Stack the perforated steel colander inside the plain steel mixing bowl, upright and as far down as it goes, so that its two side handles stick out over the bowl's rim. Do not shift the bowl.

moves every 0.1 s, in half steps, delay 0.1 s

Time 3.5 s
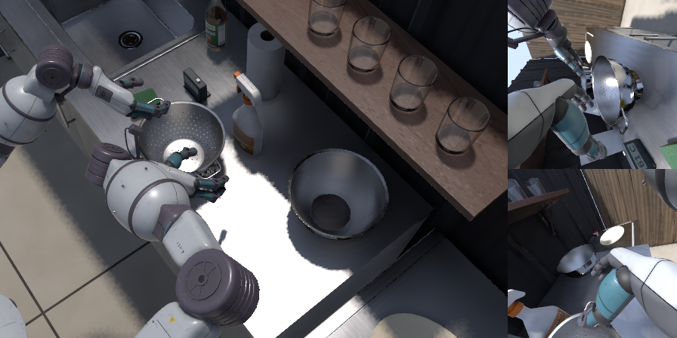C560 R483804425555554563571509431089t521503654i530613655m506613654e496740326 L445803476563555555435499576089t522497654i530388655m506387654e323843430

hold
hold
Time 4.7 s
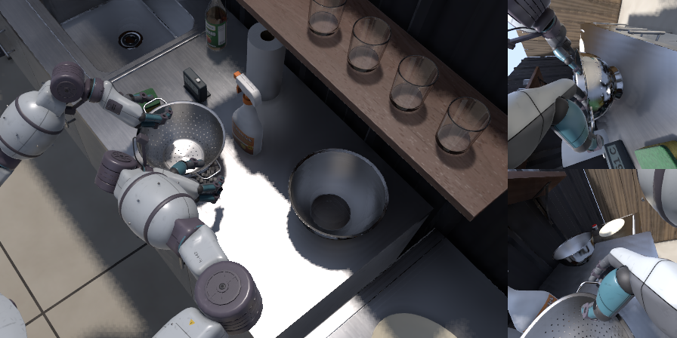C560 R484823431554555563572509431046t522522654i530589655m506588655e501769332 L447823481563555555434500575047t522479654i530411655m506412655e322852423

Rt500511500i500494500m500495500e499508502 Lt500489500i500501500m500505500
Rt500501499i500499500m500499500 Lt499489499m500498499
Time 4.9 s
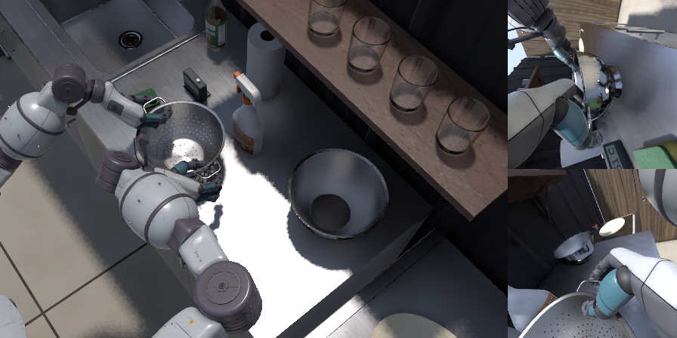C560 R484824431554555563572509431038t522526654i530584655m506584655e501770332 L447824481563555555434500575036t522473654i530416655m506417655e323853423

R502502501t500506498i500496499m500498499 Lt500497499i500506499m500502499
Rt500511497i500494498m500497499 Lt500494498i500513497m500507498
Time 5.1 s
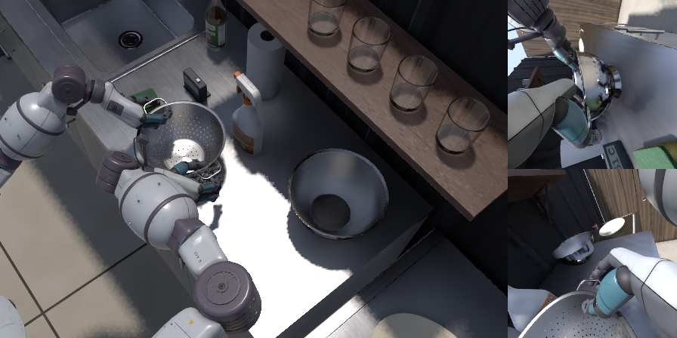C560 R484824431554555563572509431035t522527654i530583655m506583655e501771332 L447824481563555555434500575035t522469654i530413655m506414655e323853423

Rt500514496i500491497m500496498 Lt501489497i500517496m500510498
Rt500514497i500494498m500497499 Lt501487497i500516496
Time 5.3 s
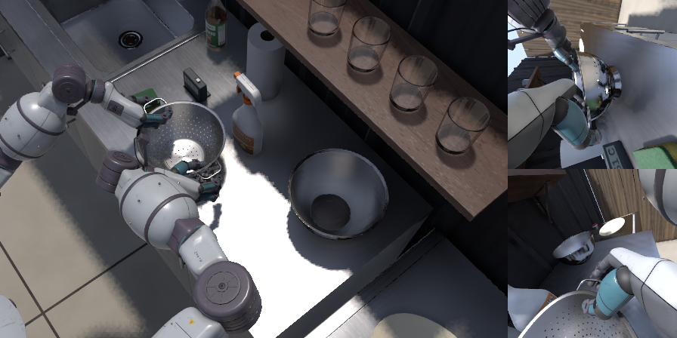C560 R484824432554555564572509431030t523529653i530578653m506581654e501771332 L447824481563555555434500575033t522470653i530415655m506417655e323853423

Rt500516497i500494499m500496499 L499502504500498500500
hold
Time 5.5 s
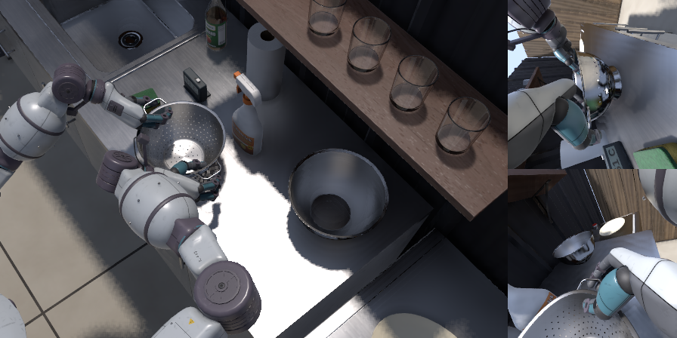C560 R484824432554555564572509431026t523531652i530575652m506579653e501771332 L447824481563555555434501575031t522468653i530416655m506417655e323853423

Ri500495499m500497500
hold
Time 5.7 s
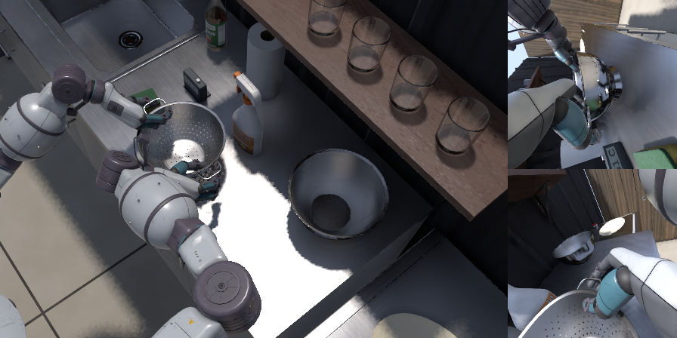C560 R484824432554555564572509431024t523531653i530575653m506577652e501771332 L448824481563555554434501575031t522468653i530416655m506417655e323854422

Rt500513497
Rt499511497i500497499
Rt499510498i500498500m500501501
Rt499509498
R501498496t499508498i500498500m500501500 L498498506
R496486492t499507499i500498500m500501500 L492486499
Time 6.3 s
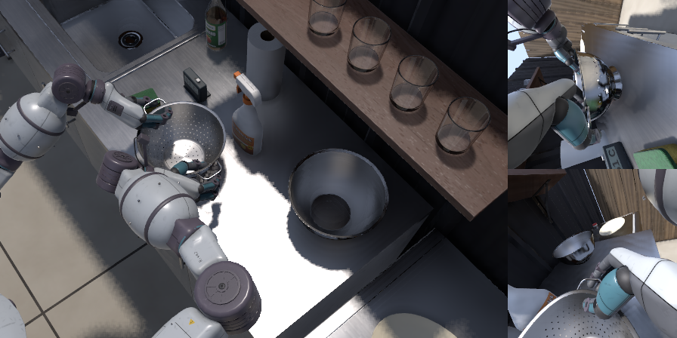C560 R484824432554555564572509431025t523531653i530576653m506576653e501771332 L448824481564555554434501575031t523468653i530416655m506417655e323854422

R490468486t499507499i500499500e500468496 L486468493
R486446475e502442490 L480446480
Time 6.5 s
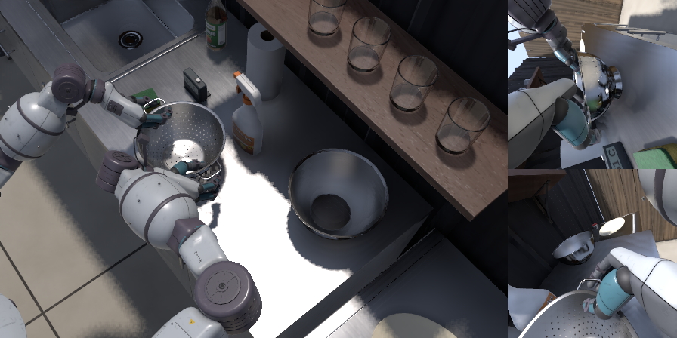C560 R484823431554555564572509431026t522530653i530576654m506577653e501770332 L447823481563555554434501575031t523468653i530416655m506417655e322853423

R484428464500498500500t500507499e501420481 L480430469502496501500t499490497m501508497
R490416452t500506499i500500499m500501501e499388468 L485418454502494501500
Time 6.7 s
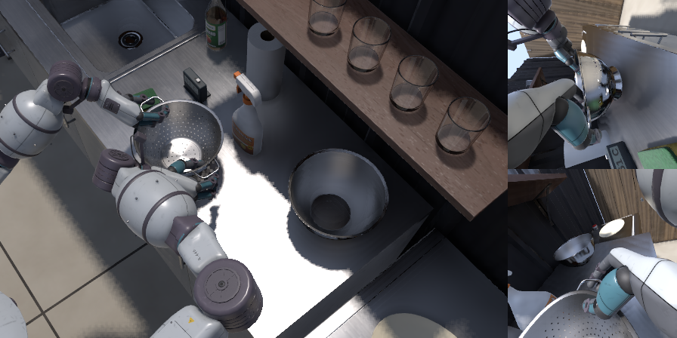C560 R483818430554555564572509431027t522529653i530576654m506577653e501765331 L445818479563555554434501575031t523468653i530416655m506417655e321851423

R501410445498496499500e495356451 L493412444501492503500
R517410438498496499500i500501500m500501500e490342434 L505414436501492503500
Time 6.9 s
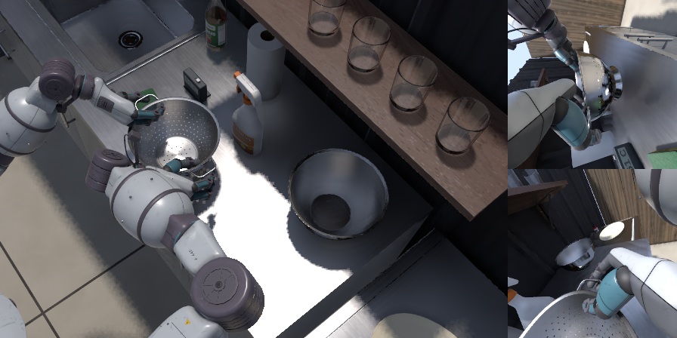C560 R481810425553555564573509432027t522529653i529576654m506577654e501754328 L444810474563555555434501575031t523469652i530417655m506418654e320848425

R530416432500496500500i500500501e491352420 L518418430502492501500
R546424429499494502500t500508498i500498500e512390406 L532426426502492501500
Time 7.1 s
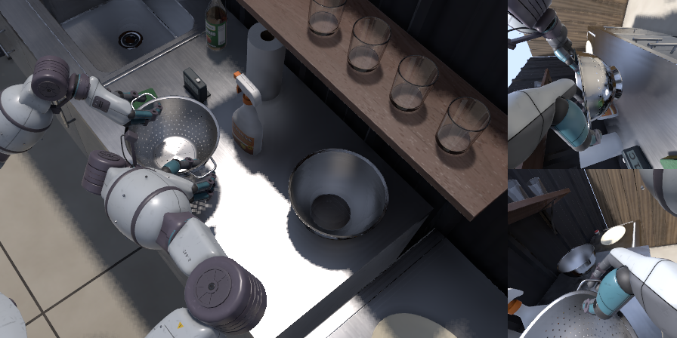C560 R482801419552555565574508433028t522529653i529577653m506578654e499738322 L444801467561555556432501573031t523469652i530417655m506418654e321844428

R558434430497494501500e534430397 L544434427502492501500e548466533
R573444431497494501500t500510498i500495499m500497500e547458392 L557444427502492501500e563468532
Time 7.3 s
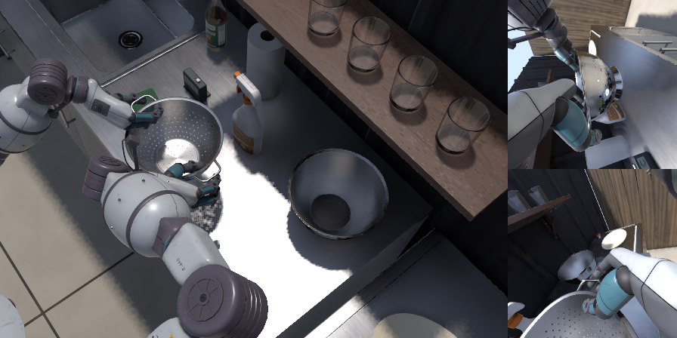C560 R486794412551554567576509435028t522529653i529577654m506578654e500726313 L446794460560555558430501572031t523469652i530417655m506418654e324840431

R582452435499494502500t500512498i500495499e550472389 L567454429502492501500e575470532
R587458439500494500500t501513498i500495499e560496386 L572460433502492501500e586470528
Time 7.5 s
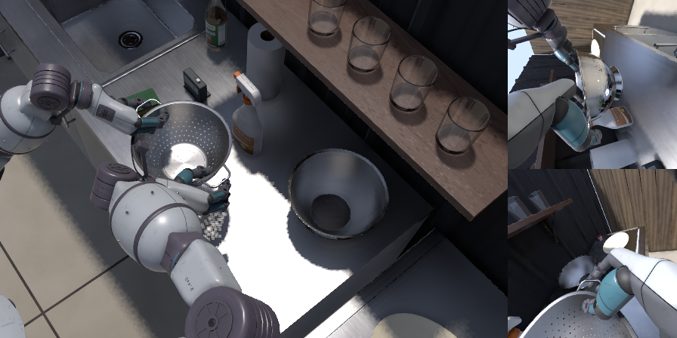C560 R493788405549555568577509437028t522529653i529577654m506578654e505722302 L452788452559555559429501570031t523469652i530417655m506418654e330837435

R591464440500494500500t501512498e559510388 L575466436500490500500e596474523
R596472444500494500500t500510498i500497499 L582472441502490501500e603478517
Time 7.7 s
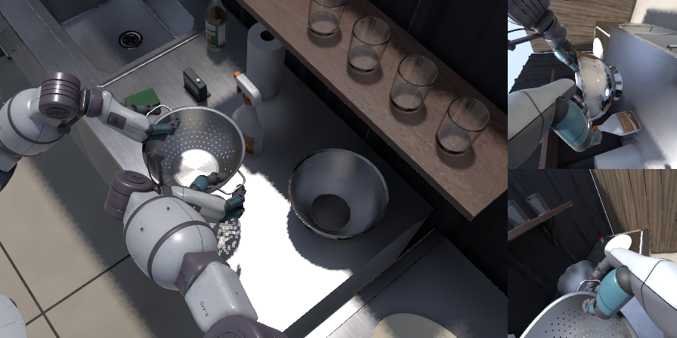C560 R501784399547555569579509439026t522529653i529576654m506575654e510721290 L460784444557555561427501568030t523469652i530417655m506418654e339834437

R602480449498494499500t500508499i500498500m500501500 L587480445502492501500
R604484456499494497500t500507499i500499500 L590484453502492501500
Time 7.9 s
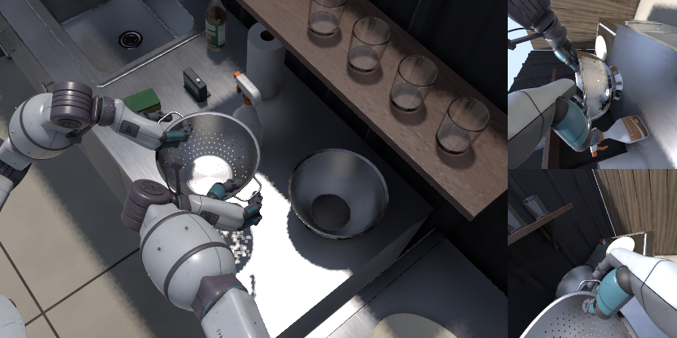C560 R511781394545555570580509441026t522529653i529576654m506575654e515722279 L468781438555556562425501566031t523469652i530417655m506418654e350832439

R606490461501494498500t500506499i501500500m500502500 L593490458502492501500
R608494468501494498500t500505499e544554412 L594494465502492501500
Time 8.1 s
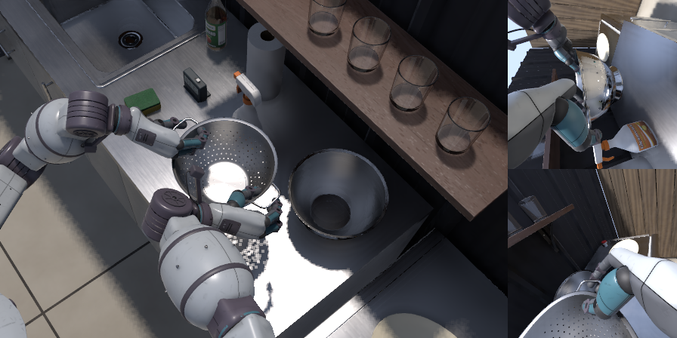C560 R521780389544556571581509443028t522528654i529576654m506576654e519724269 L477780432554556563423501564030t523469652i530417655m506418654e361830439

R610500473500494500500e540560421 L597500470502492501500
R612506480500494500500e528546431 L600506478502492501500
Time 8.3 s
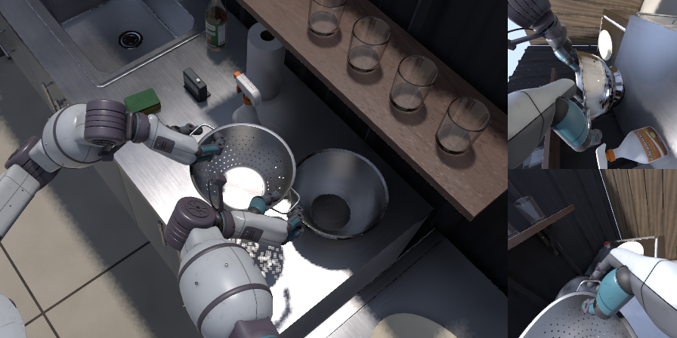C560 R532779386542556572583509445029t522528654i530577654m506577654e523729260 L487779428552556565422501562030t523469652i530417655m506418654e372829438

R611508488501494498500i500499500e518534445 L599510486503492499500
R608512496501494498500t500507499e515532461 L596512495503492499500
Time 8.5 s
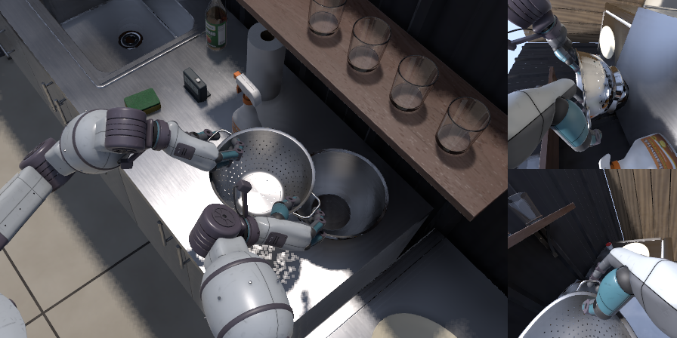C560 R544780385540556572584509446030t522527654i530577654m506577654e526734253 L498780425551556566421500561030t523469652i530417655m506418654e382828436

R607514504t500509498i500498499m500499500e512528473 L595516503
R607518510503496499500e511530487 L596520512502494501500
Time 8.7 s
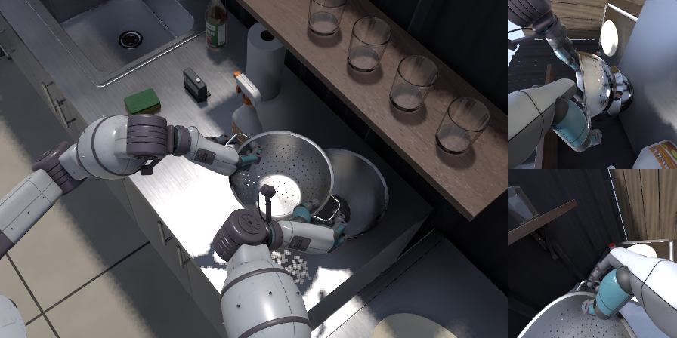C560 R555781384539556573585509448030t522527654i530577655m506577654e528737249 L508781424549556567419501559030t522469652i530418655m506418654e390828433

R606522518503496499500e511530500 L597524521502494501500
R603526528501496498500t500511498i500497499e510528514 L593526531502494501500
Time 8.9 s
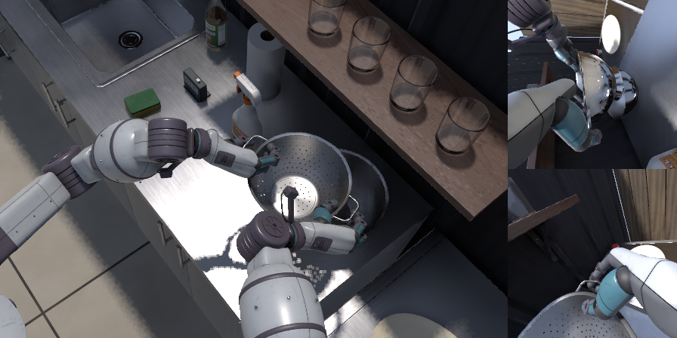C560 R566783386538556574586509450029t522527654i530576654m506577654e529740248 L518783425548556567419501558030t523469652i530417655m506418654e397828431

R596526534t500514498i500496499m500499500e508526529 L587528537
R582526537501498498500e506524534 L574528543503496499500
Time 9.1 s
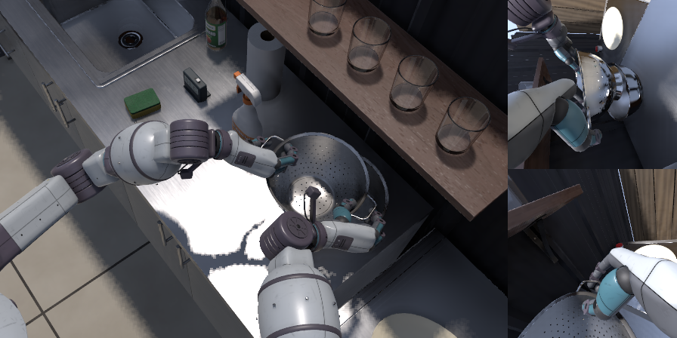C560 R577786389536556575587509451029t523527653i530576654m506576654e530743250 L529786427547556568418501557030t522469652i530417655m506418654e403827428

R570522535t500513498 L563526543503496499500
R555518529t500512498 L547520539t498490499
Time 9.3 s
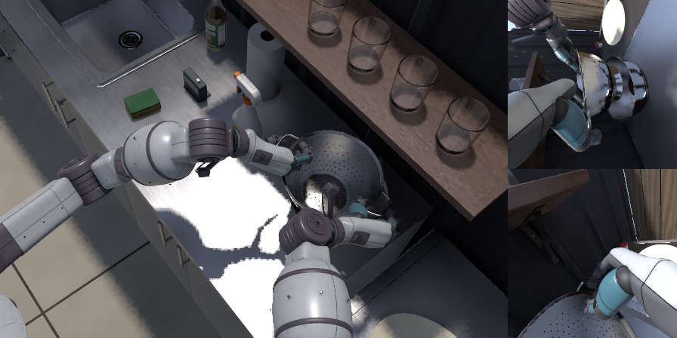C560 R585790393535556575587509452027t523528654i530576654m506576654e531745254 L537789431547556568417501556030t523469652i530417655m506418654e407826426

R542512520t500510498i500497499 L534512530
R522504508t500508499i500498500m500501500 L515506518
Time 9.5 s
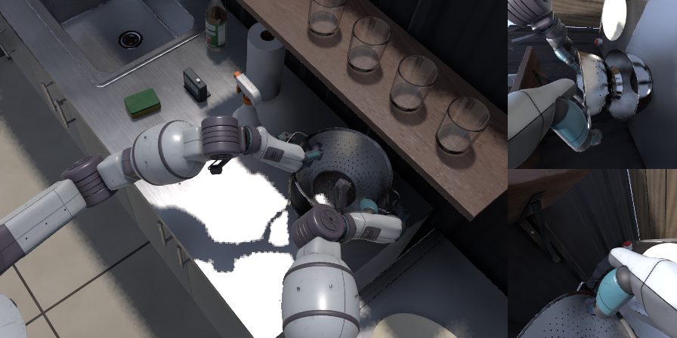C560 R591792397535556575587509452027t523528654i530576654m506576654e531748258 L543792435547556569417501556030t522469652i530417655m506418654e409826425

Rt500507499i500499500
L497496503
